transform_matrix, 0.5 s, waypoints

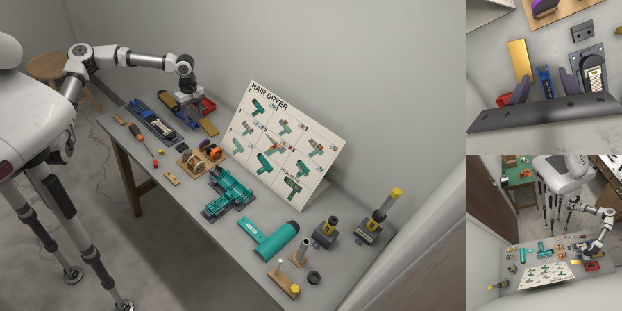R 720 -206 72, -9 -20 -98, -91 40 0, 57. Base. Camera -141 -793 1021, 60 27 -75, 48 -87 7
matrix: -0.394 -0.914 -0.092 0.720 -0.893 0.405 -0.199 -0.206 0.219 0.004 -0.976 0.072; gripper: 0.057
base: 0.000 0.000 0.000

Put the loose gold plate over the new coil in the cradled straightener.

matrix: -0.440 -0.892 -0.100 0.756 -0.870 0.451 -0.198 -0.255 0.222 -0.001 -0.975 0.071
